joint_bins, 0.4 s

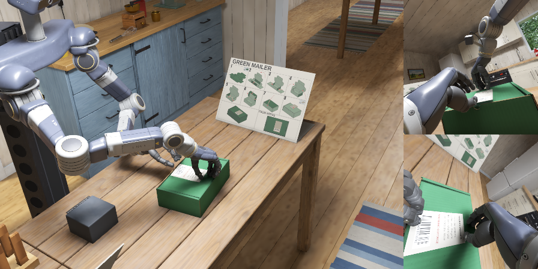R joints 28 75 -86 61 84 -49 -20, 641 -87 94, 5 -2 -100, 66 75 2, 21, tips 15 29 124, 21 64 125, 4 65 125, -13 65 121, -28 67 109. L joints 28 30 -103 89 -70 -65 117, 513 -52 111, 81 -30 -51, -56 -13 -82, 16, tips 15 -31 124, 21 -62 126, 4 -63 125, -13 -63 121, -28 -65 109. Torso joints 536. Base. Camera 981 -1242 959, -25 83 -50, 97 25 -6

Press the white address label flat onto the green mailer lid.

125 128 131 120 131 127 122 58 128 128 128 128 128 128 128 128 128 128 128 128 128 128 128 145 135 104 136 154 134 84 41 128 128 128 128 128 128 128 128 128 128 128 128 128 128 128 128 128 128 128
